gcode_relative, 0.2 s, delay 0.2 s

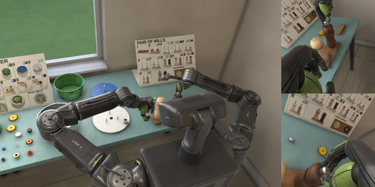R 513 -253 183, 0 1 -100, 90 -43 0, 8, tips 14 36 124, 24 59 125, 6 58 125, -10 42 56, -22 42 51. L 370 -26 217, -28 -28 -92, -71 70 1, 13, tips 18 -27 107, 17 -67 108, 6 -44 74, -10 -40 66, -22 -39 59. Base. Camera -336 341 1079, 68 -29 -67, -34 -94 6

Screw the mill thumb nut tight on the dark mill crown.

T1 G91 G1 X-0.8 Y0.0 Z2.3 A-0.1 B-0.2 C-0.6 S13.1
T1 M100 (thumb) -1.1 -6.7 1.1
T1 M100 (index) 1.1 5.2 1.0
T1 M100 (middle) 0.0 5.3 1.1
T2 G91 G1 X0.0 Y-0.4 Z0.0 A0.0 B0.0 C0.0 S12.8
